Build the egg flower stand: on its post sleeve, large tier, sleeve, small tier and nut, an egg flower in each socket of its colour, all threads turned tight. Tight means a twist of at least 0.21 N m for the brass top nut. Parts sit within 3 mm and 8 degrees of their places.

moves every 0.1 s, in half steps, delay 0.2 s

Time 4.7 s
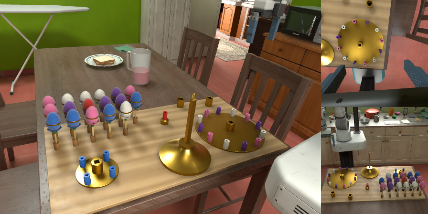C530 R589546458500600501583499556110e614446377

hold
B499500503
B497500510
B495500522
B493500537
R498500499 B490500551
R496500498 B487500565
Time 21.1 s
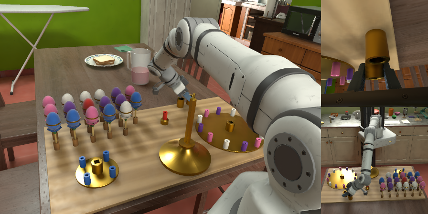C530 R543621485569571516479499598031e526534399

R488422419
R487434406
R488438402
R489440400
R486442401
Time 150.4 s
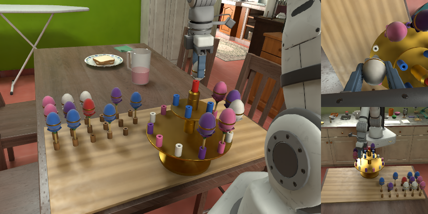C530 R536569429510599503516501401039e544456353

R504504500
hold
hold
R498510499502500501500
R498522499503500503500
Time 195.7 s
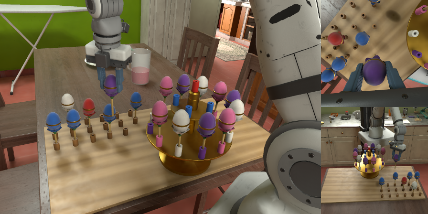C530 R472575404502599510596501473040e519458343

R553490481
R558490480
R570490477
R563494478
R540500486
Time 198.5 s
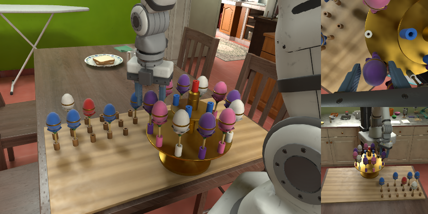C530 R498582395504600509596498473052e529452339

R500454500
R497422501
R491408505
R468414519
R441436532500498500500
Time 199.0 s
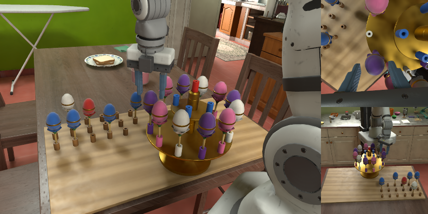C530 R498571395504600509596498473052e533450334

R419470545500496500500
R405496552
R402510555500498500500
R400512554502498501500
R401512552501496503500
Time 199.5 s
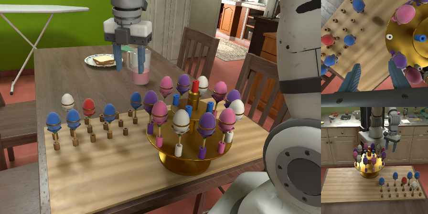C530 R480560405504600509597498475052e528451336

R401510552501496503500
R400510554
R401510552502498501500
R401508550502496501500
R405508547
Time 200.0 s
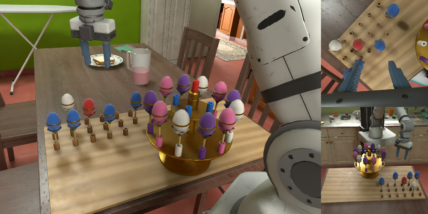C530 R455563418503600509597499477052e512464349

R419506540501498503500
R436504530501498503500
R447508524
R450522523501498503500
R452556521
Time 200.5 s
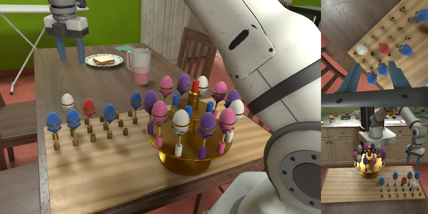C530 R434565428503599510598499479052e498481359

R460586518502498501500
R478604511502498501500
R491604505
R500584500
R500558500
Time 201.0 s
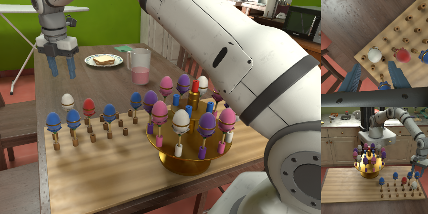C530 R425583432502599511598500481052e489496364

R500528500
hold
hold
hold
R498514499500498500500
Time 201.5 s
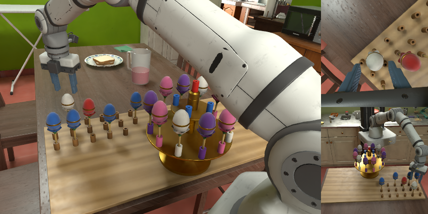C530 R425594432502599511598501481052e487502366

R496530498
R496550498
R498558499
R501554498
R500540500
R500520500
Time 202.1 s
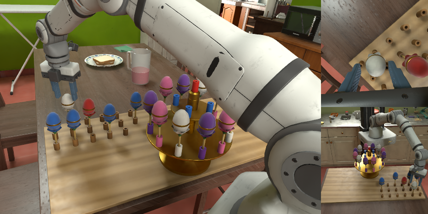C530 R424602432502599511598500482052e486506367

hold
hold
R501498498500500500483
hold
R500500500
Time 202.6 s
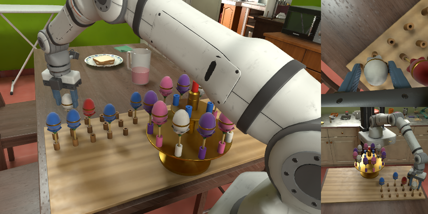C530 R424608432501599511598501482052e485509368

hold
hold
hold
R501490503
R502476505
R502452505
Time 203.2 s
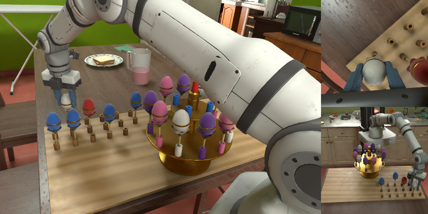C530 R424608432502599511598500482040e485509368

R501432503
R504408502
R511396500
R536400502
R564418502
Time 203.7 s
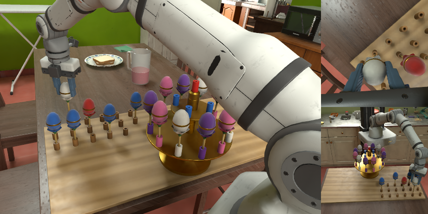C530 R425595433501599511598501482040e487503367

R588446506
R604470506
R613486503
R615488500
R613488493
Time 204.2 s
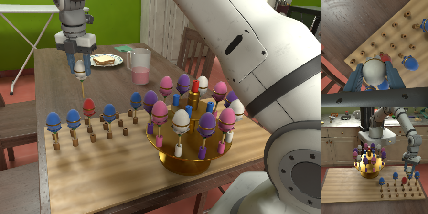C530 R441577434501599511598501482040e499484363

R612486485
R609486476
R607486466
R603486456
R597486447
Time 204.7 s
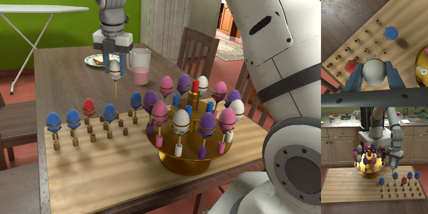C530 R470574432501599511598501482040e515469359

R590488438
R578488432
R559490440
R539494453
R524502469
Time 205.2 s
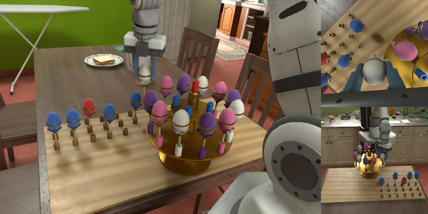C530 R494571418501599511598501482040e529456347

R515506480
R508506490
hold
hold
hold
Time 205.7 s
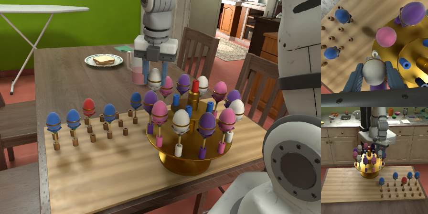C530 R500571410502599511598500482040e533452341

R500510500498500499500
R498522499
R498534499
R496538498499500497500
R496536498500500496500
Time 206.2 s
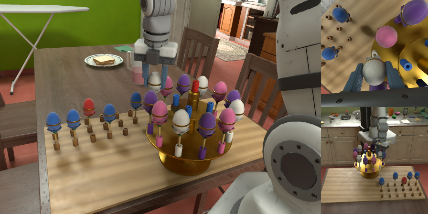C530 R500574410502599510598500482040e532453343

R496530500500500496512
R498516499
R500506500
hold
hold
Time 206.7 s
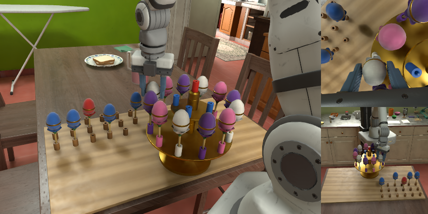C530 R499582410505599510598497482051e529456347

hold
R500478500
R500456500
R498436504
R496436509
R493456523
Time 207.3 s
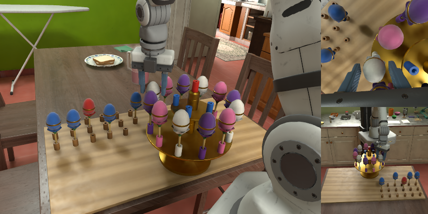C530 R499578410504599510598497482052e530455345

R487482538
R478500560499500502500
R467508580501500503500
R462512588
R461516585
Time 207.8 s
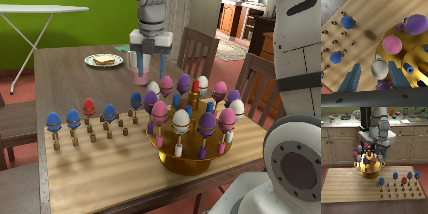C530 R497569418504599509598498482052e530455346

R467516569502500501500
R475518550
R478530543501500503500
R475552546501500503500
R479578541
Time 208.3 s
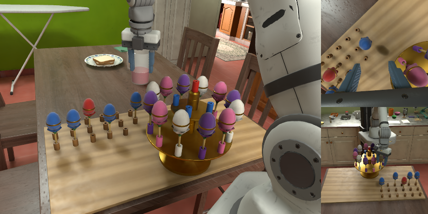C530 R488572436503599510598498481052e524466360

R484588528
R493576512502500501500
R498552504
R500526500
hold
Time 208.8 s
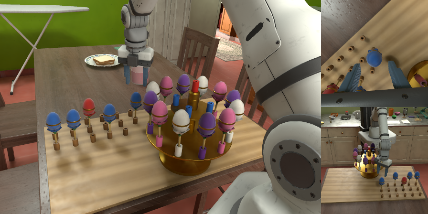C530 R484590445503599510598499481052e518478371

hold
hold
hold
R498514499
R496530498501500503500
R496552498
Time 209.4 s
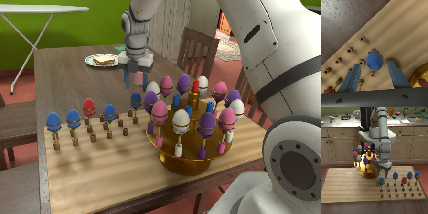C530 R484594445502599511598500481052e517480372

R498560499
R500554500
R500538500
R500520500
hold
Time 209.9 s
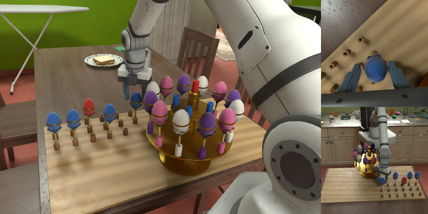C530 R483606445501599511598501481052e515486376

hold
R501498498500500500483
hold
hold
hold
hold
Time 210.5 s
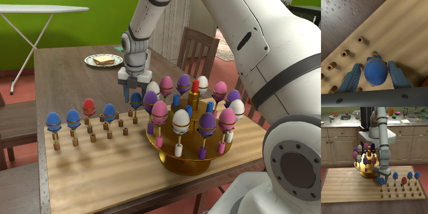C530 R483608444501599511598501481050e515487377

hold
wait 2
R500490504
R500476506
R500452504
R501430503
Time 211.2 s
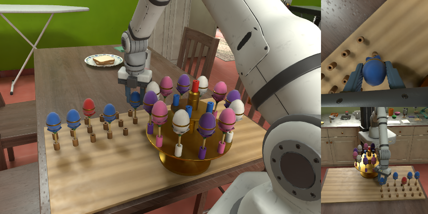C530 R483607445501599511598501481040e515487377

R502406501
R503392499
R505384498
R508386497
R513386495
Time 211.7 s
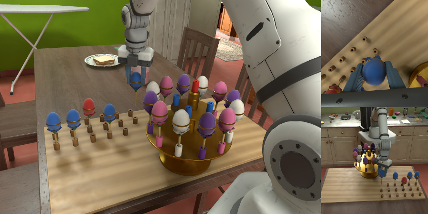C530 R483586445501599511598501481040e518477370

R518388494
R528390490
R538396486
R552418478
R560444475
